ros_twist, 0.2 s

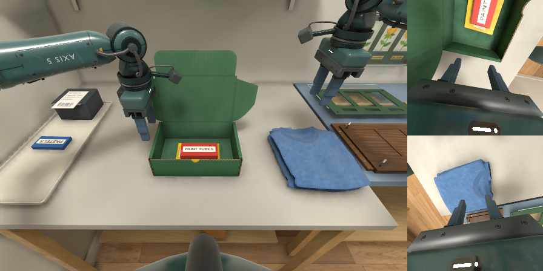R 532 -295 194, 1 2 -100, 100 -1 1, 44. L 494 147 120, 0 0 -100, -100 0 0, 62. Base. Head 0 42. Camera 113 0 434, 74 0 -67, 0 -100 0

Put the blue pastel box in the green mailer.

right_twist: {linear: {x: 0.000, y: 0.000, z: 0.000}, angular: {x: 0.00, y: 0.00, z: 0.00}}
right_gripper: {position: 0.044}
left_twist: {linear: {x: 0.014, y: 0.247, z: 0.024}, angular: {x: 0.01, y: -0.01, z: -0.02}}
left_gripper: {position: 0.062}
cmd_vel: {linear: {x: 0.000, y: 0.000}, angular: {z: 0.00}}
head: {pan: 0.00, tilt: 0.00}
